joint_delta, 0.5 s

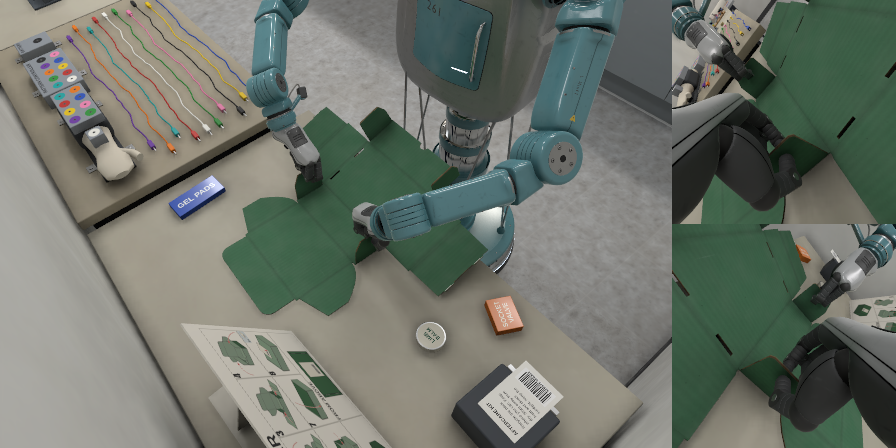R joints 67 27 -79 77 89 -51 -48, 516 -57 846, 8 0 -100, 7 100 0, 0, tips 17 40 106, 19 55 107, 6 45 63. L joints 50 24 -36 67 75 -82 -77, 531 169 842, 7 0 -100, 7 100 0, 0, tips 18 -37 106, 20 -50 108, 6 -45 63. Torso joints 326. Base. Camera 907 596 1700, -34 -48 -81, -75 65 -8

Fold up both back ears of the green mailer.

R481555492589463520555500t502515490i502486490m500500500 L467511499569498500535500t502484490i503515488m500500500 B500500500
